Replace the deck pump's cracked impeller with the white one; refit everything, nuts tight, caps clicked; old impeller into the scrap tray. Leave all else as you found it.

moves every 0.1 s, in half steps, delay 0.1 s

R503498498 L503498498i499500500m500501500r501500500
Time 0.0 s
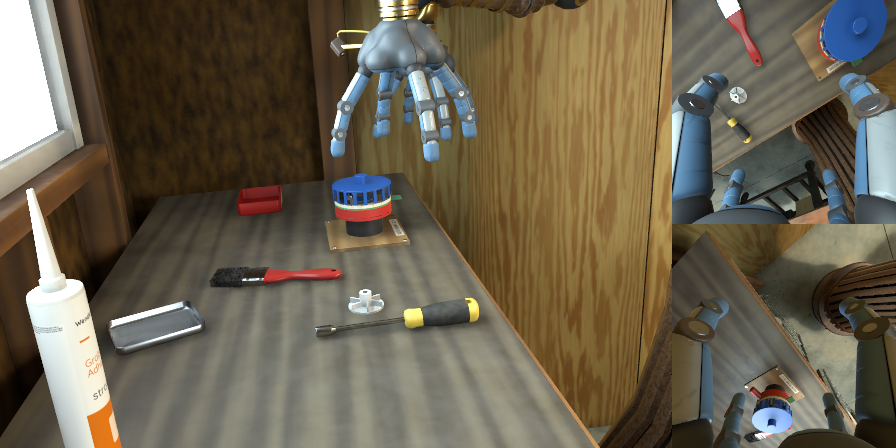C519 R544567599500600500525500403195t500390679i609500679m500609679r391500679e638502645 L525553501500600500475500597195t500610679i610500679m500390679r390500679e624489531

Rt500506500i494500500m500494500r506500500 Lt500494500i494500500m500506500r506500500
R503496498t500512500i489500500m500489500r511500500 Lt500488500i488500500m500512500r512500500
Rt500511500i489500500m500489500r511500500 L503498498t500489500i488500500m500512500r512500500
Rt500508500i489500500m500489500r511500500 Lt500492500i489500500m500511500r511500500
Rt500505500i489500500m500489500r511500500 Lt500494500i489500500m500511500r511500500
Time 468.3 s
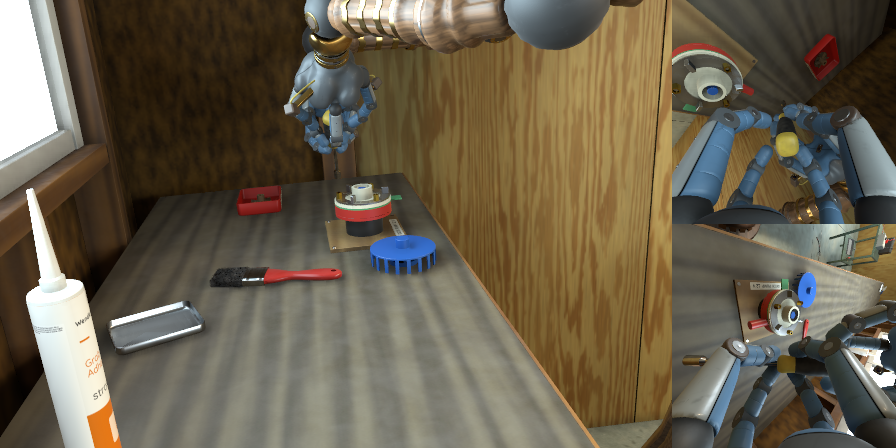C519 R494569576505569428433449446023t500480676i524498677m498522677r481499675e594517642 L495553561494573568400499492056t500538679i537500679m500462679r462500679e563503427

R508494474510496503500t499507496m508485492r510499495 L516452407497502500500e505482429
R513492451519490506500t499507496i483506491 L518472400494502499500e512490429
R517490428530482510500t499508495i482506490m508484491r511499494 L520486396492502499500e516494431
R517488415541474515500t498508495 L521494393490500497500e519496431
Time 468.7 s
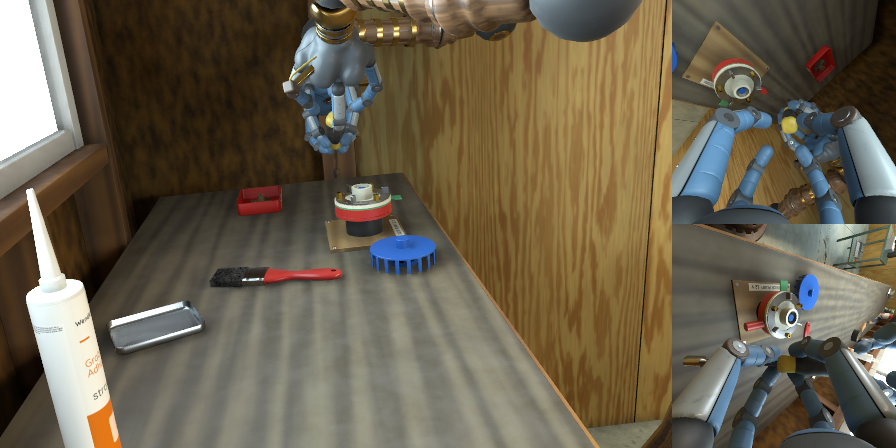C519 R495568569507576435437453438023t500480676i524498677m498522677r481499675e591513642 L498544540494575566400498493056t500538679i537500679m500462679r462500679e566501408

R521488413546472516500t498508495 L521498393490500497500e520496436
R520488416549472516500t498508496 L521500393489502498500e523492436
R521490413549472516500t498508496 L521500393486502498500e522486439
R523490406546472516500t498508496m508484491 L521500393486502498500e522482442
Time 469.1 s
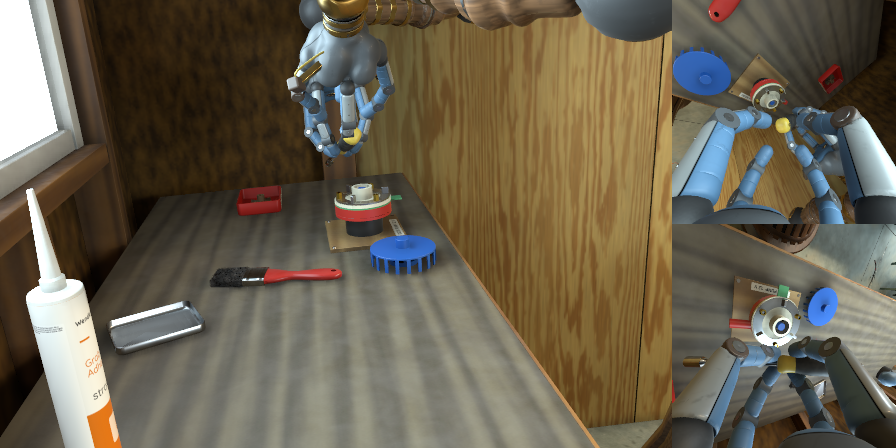C519 R499567552507594467458473413022t500480676i524498677m498522677r481499675e574499638 L502544517494580560400498493056t500538679i537500679m500462679r462500679e572499392

R524492398541474515500t498508496 L521500393486502498500e526486444
R525494392537476513500t498508495 L521498393485500496500e525482447
R526500389523472508500t498508495 L521498393485500496500e525480449
R525504392510464503500t498508495m509484491 L522500395485502496500e528480450
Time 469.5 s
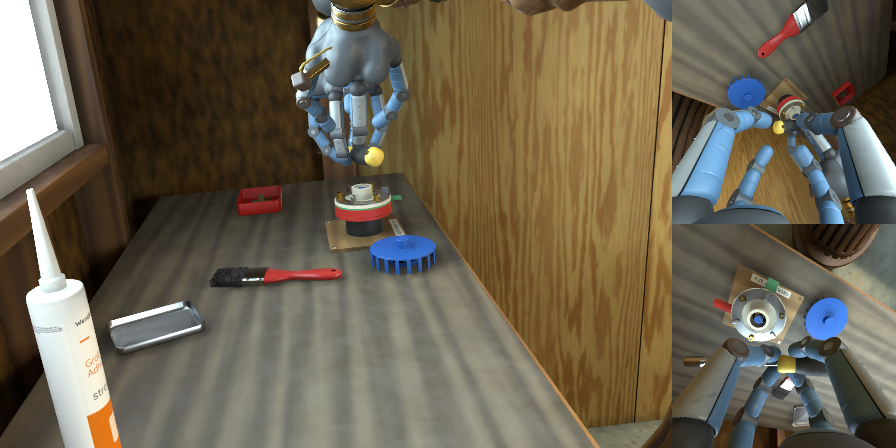C519 R503567530500600497478498402022t500480676i524498677m498522677r481499675e554489620 L506545493495586551400499493056t500538679i537500679m500462679r462500679e579496378

R525508395501460502500t498508496 L522500395483502497500e527478453
R525510395498458501500t498508496i482507490 L520498396483502497500e529474452
R525510395500454500500t498508496 L520498396483500497500e530472453
R524510393500450500500t498508496 L519498394483500497500e531474458
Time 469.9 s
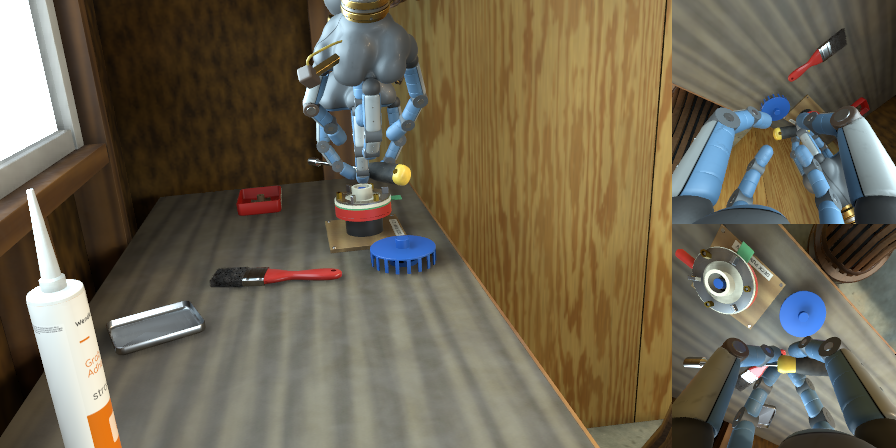C519 R508569507500600500509500400022t500480676i524498677m498522677r481499675e544489602 L510545470497591541400499493056t500538679i537500679m500462679r462500679e587491366

R524510393498450501500t498508495 L521500393483502497500e532476459
R525512395498450501500t498508495 L520500396483500497500e532478462
R523510396498450501500t498507496 L519498397484500499500e531478465
R523508396498452501500t498507496 L519498397484500499500e532476466
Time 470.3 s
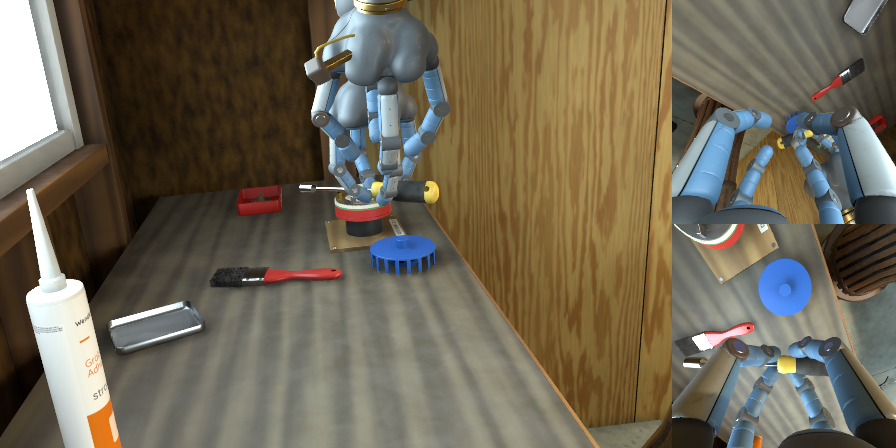C519 R513572483500600500546500411022t500481675i524498677m498522677r481499675e537489581 L514545446497595530400499493056t500538679i537500679m500462679r462500679e596486356

R523510399498454501500t498507496 L522500397483500497500e532472466
R524514403498456501500t498507496 L522500397483500497500e532474469
R521530413498468501500t498507496 L518498400486500498500e534482472
R517552425498482501500t498507496 L518498400486500498500e533478474
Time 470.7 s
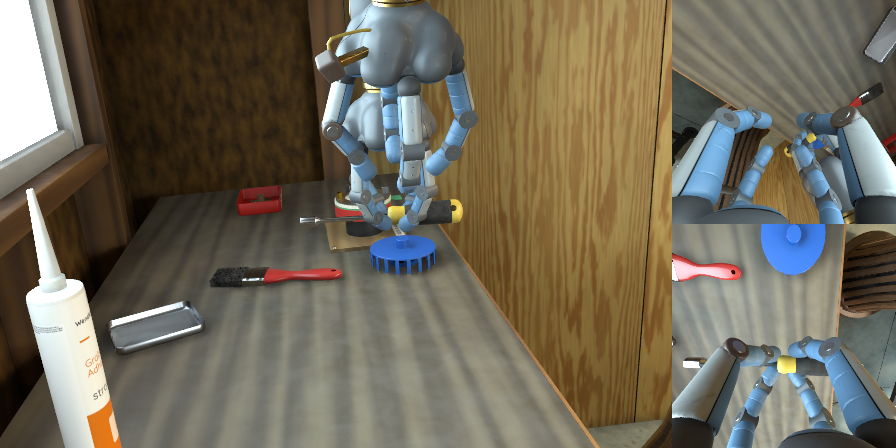C519 R517575463501600500571499430022t500480675i524498677m498522677r481499675e535489565 L517546425498598520400500493056t500538679i537500679m500462679r462500679e603482349

R513578453t498507496 L518500400486500498500e536482474
R507592482t498507496 L520498399486500498500e537484476
R501580502t498507496 L520496401487500499500e533478478
R502558506t498507496m509483491 L520498401487500499500
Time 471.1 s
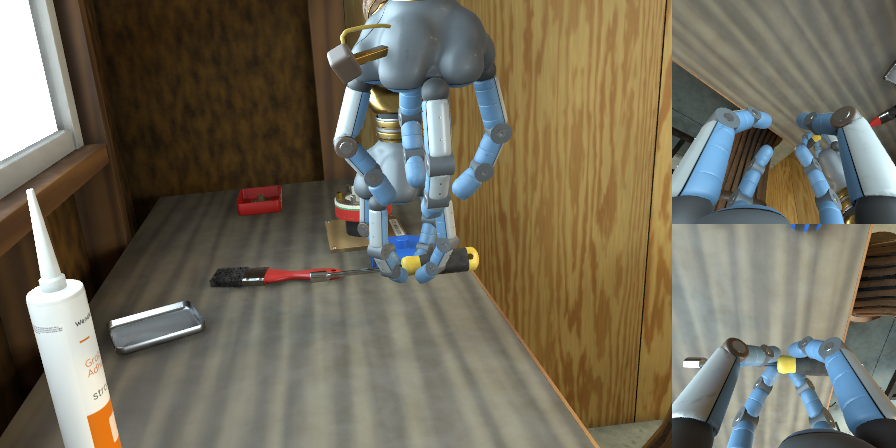C519 R519591451501600500577500436022t500480675i524498677m498522677r481499675e537496552 L521546401499599511400500493056t500538679i537500679m500462679r462500679e613478342

R502540506498500501500t498507496i481507490 L520498401489500498500
R502532503t498507496 L520500401492500499500e533488484
R502530503t498507496 L517500415492500499500
R501526502t498506496i484504491m507485492r509499495 L513498436
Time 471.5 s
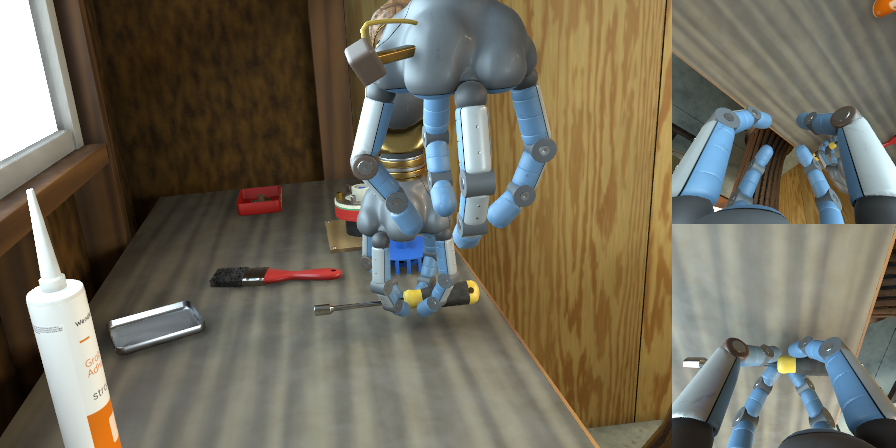C519 R519602451501600500577499437022t500480675i524498677m499522677r481499675e540503550 L525546376500600503400500493056t500538679i537500679m500462679r462500679e624474336

R501516504t499503499i493503497m504494497r504500498 L508498467496500501500
Rt500499500i500501500m500501500r499500500 L503496490
R501498504i501500500m500501500 L501496504
Rt500498500i501500500m500501500r498500500
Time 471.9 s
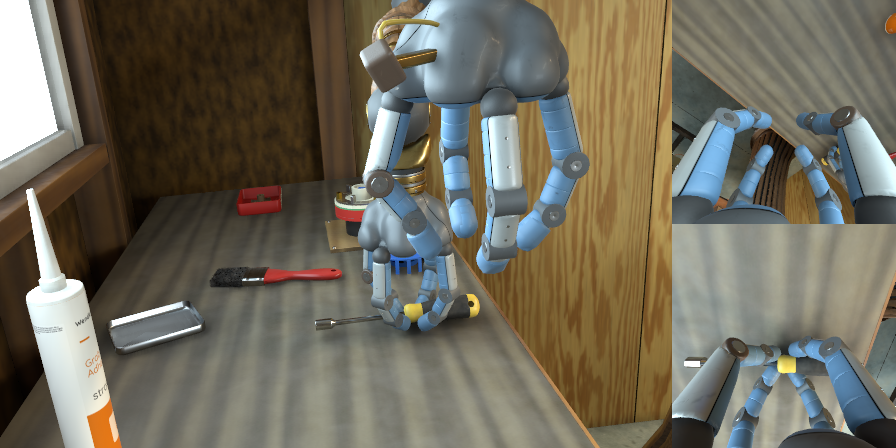C519 R519606451501600500577499436025t500479676i525498678m498524678r480499675e541504550 L526546369500600501400500493056t500538679i537500679m500462679r462500679e626473336

Rt500498500i502500500m501501500r498500500
Rt500495500i504501499m501504499r495500500
Rt500489501i510502500m502511500r489500502
Rt500489502i512502500m502513500r488500503
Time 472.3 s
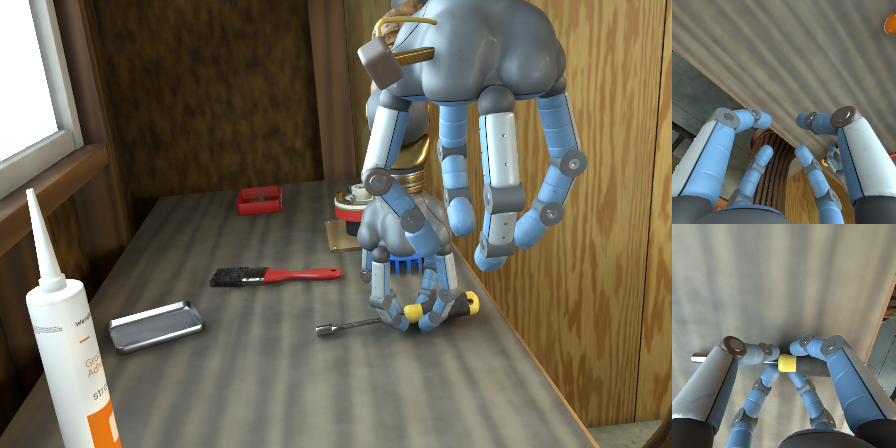C519 R519606451501600500577499436033t500475676i529498677m498527678r476499675e541504550 L526546369500600500400500493056t500538679i537500679m500462679r462500679e626473336

R502498503t500491502i509502501m501509501r490501503
Ri502501501m501503501r494501502
Rt500498501
Rt500499501r498500501
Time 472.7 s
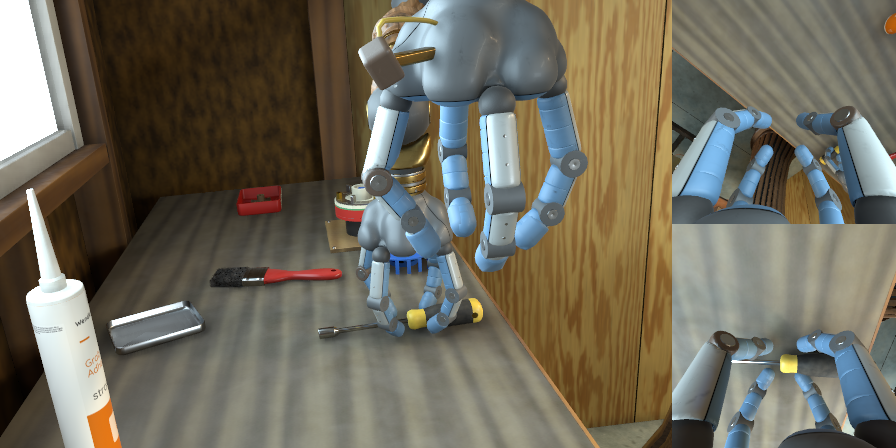C519 R519606451501600500577499436054t500464679i537500679m500538679r464500679e541504550 L526546369500600500400500493056t500538679i537500679m500462679r462500679e626473336

Rm500499500
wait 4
R502498506 L500498507
R500498507 L501498509
hold
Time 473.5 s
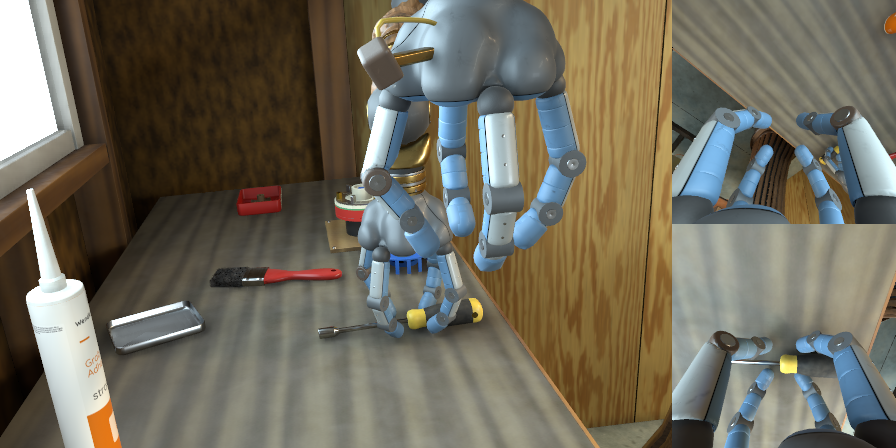C519 R519606452501600500577499436054t500463679i537500679m500537679r464500679e541504550 L526546370500600500400500493056t500538679i537500679m500462679r462500679e625473336

L502496503
hold
hold
R502488503
R502472503
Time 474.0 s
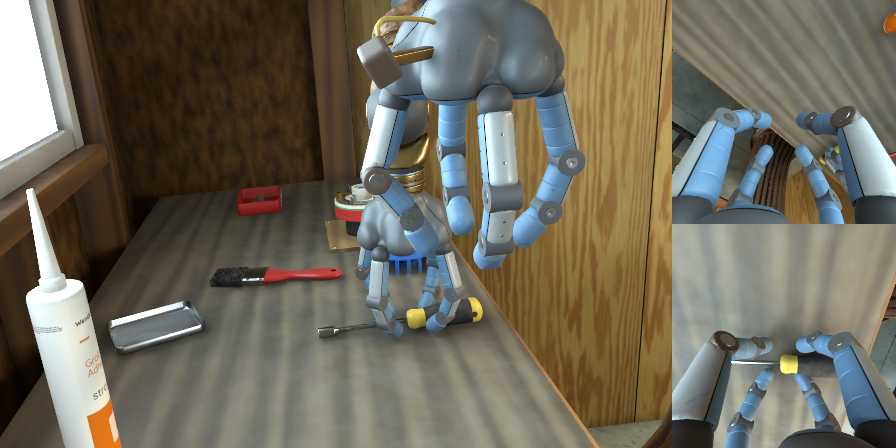C519 R519606452501600500577499436054t500463679i537500679m500537679r464500679e541504550 L526546370500600500400500493056t500538679i537500679m500462679r462500679e625473336

R502460503
R502456503t500502500i499500500m500499500r502500500
R503450510500510500500t500504500i496500500m500495500r504500500e490478507
R502446523500524500500i496500500e489474523
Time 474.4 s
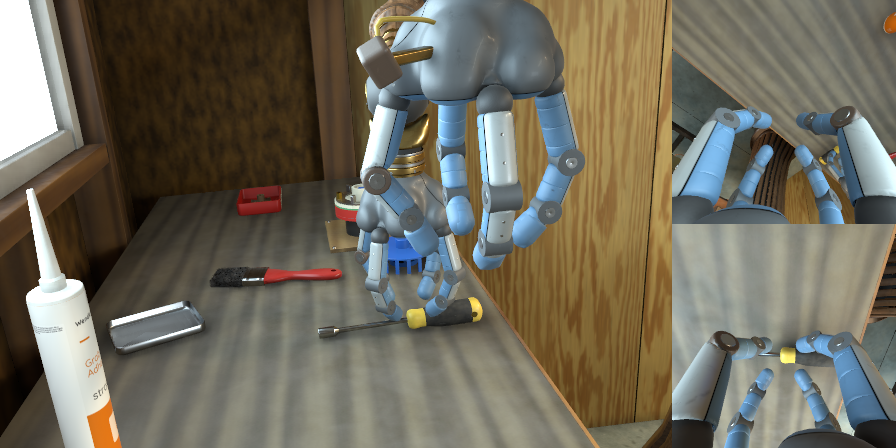C519 R519598452500600499577499436053t500464679i537500679m500537679r464500679e539501552 L526546370500600500400500493056t500538679i537500679m500462679r462500679e625473336

R504446546500538500500t500502499i498500499m500498499r503500499
R505448568500550500500t500506498i492500497m500492497r509500497
R505458578499558498500t500501500i499500500m500499500r501500500
R503470579500560497500t500499501r498500501e508506568
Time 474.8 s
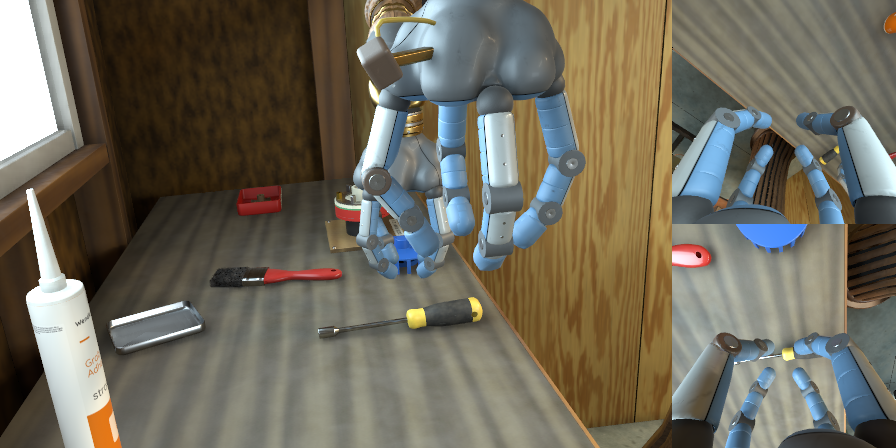C519 R519587461499600499557500418043t500469678i532500677m500532678r469500678e538497564 L526546370500600501400500493056t500538679i537500679m500462679r462500679e625473336

R505480578502560499500i502500502m500503502e510506565
R504484574502562499500e514508564
R506488572502562499500e519514563
R506490575502560499500e523518562
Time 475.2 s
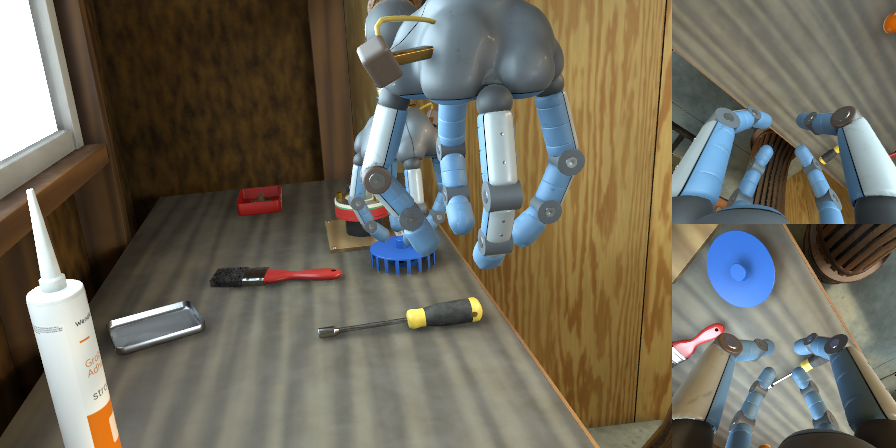C519 R520581480499600499508499400044t500468679i532500679m500532679r468500679e542499584 L526546370500600500400500493056t500538679i537500679m500462679r462500679e626473336

R506492580502560499500e527520564
R505494581500560500500e531520566
R504498586500560500500e535520568
R506502590500556497500e541520569
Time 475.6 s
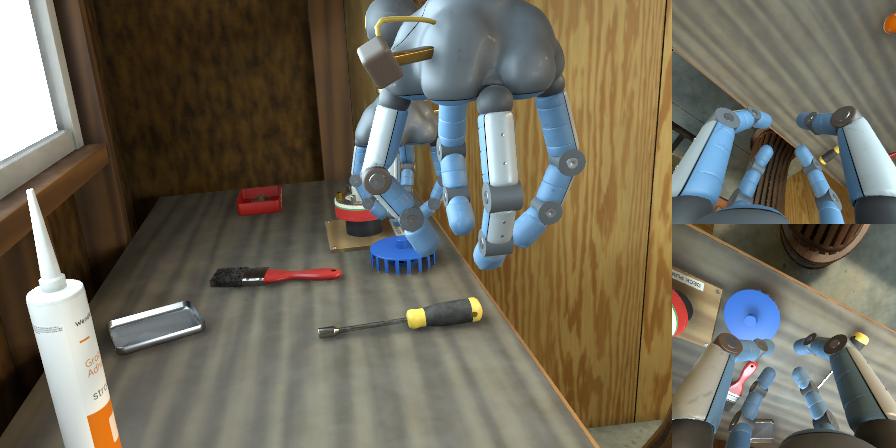C519 R521580497499600499462499407045t500468679i532500679m500532679r468500679e549504601 L526546370500600501400500493056t500538679i537500679m500462679r462500679e626474336

R507508577502544499500
R505512558502530499500
R504510532500516500500
hold
